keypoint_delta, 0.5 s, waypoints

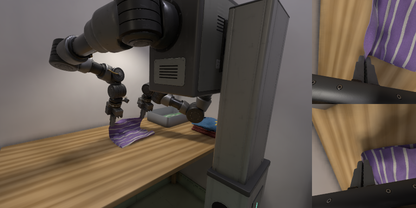R -88 297 988, -23 94 25, 63 34 -70, 2. L -246 298 837, -23 94 26, 64 35 -69, 3. Base. Camera 391, 0 21 98, 100 -2 0

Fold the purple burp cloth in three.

R550522446489492511482492519 L547522446489495512485488517 B500500500
